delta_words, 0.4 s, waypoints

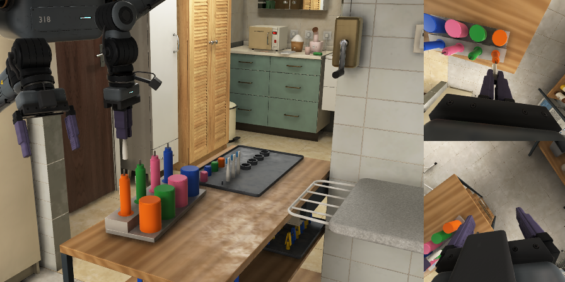R -338 325 1016, 25 89 -38, -80 -3 -60, 94. L -221 352 1227, 0 100 0, -37 0 -93, 10. Camera 619, 0 29 96, 100 -1 0

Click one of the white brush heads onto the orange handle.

R right 0 tipaway 0 L left 4 near 4 cw 1 close 10
